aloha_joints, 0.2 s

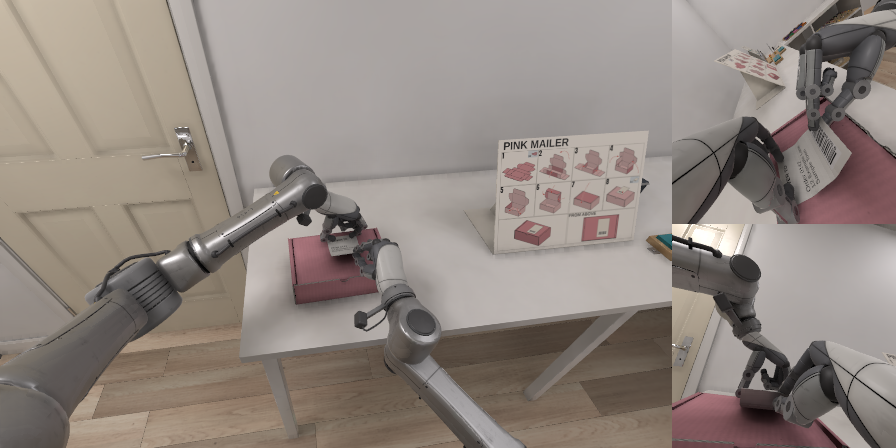R joints 15 15 -43 96 -60 -27 105, 632 26 109, 65 53 -54, 68 -10 73, 0, tips 17 43 133, 19 53 135, 7 49 68, -11 46 60. L joints 47 29 -40 89 61 -68 -19, 703 70 77, 6 1 -100, -39 92 -1, 19, tips 16 -25 121, 18 -74 121, 7 -47 80, -11 -43 72. Torso joints 790. Base. Camera 134 11 645, 73 10 -67, 13 -99 0
[0.825, 0.498, -0.690, 1.550, 1.070, -1.195, -0.335, 0.19, 0.016, -0.025, 0.121, 0.018, -0.074, 0.121, 0.007, -0.047, 0.080, -0.011, -0.043, 0.072, 0.256, 0.263, -0.756, 1.668, -1.040, -0.463, 1.825, 0.00, 0.017, 0.043, 0.133, 0.019, 0.053, 0.135, 0.007, 0.049, 0.068, -0.011, 0.046, 0.060, 0.790, 0.000, 0.000, 0.000]

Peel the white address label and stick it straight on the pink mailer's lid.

[0.817, 0.491, -0.700, 1.531, 1.067, -1.188, -0.347, 0.13, 0.016, -0.031, 0.121, 0.018, -0.070, 0.121, 0.007, -0.047, 0.077, -0.011, -0.043, 0.069, 0.259, 0.266, -0.757, 1.670, -1.031, -0.466, 1.821, 0.00, 0.015, 0.067, 0.123, 0.026, 0.019, 0.113, 0.007, 0.048, 0.068, -0.011, 0.046, 0.060, 0.789, 0.000, 0.000, 0.000]
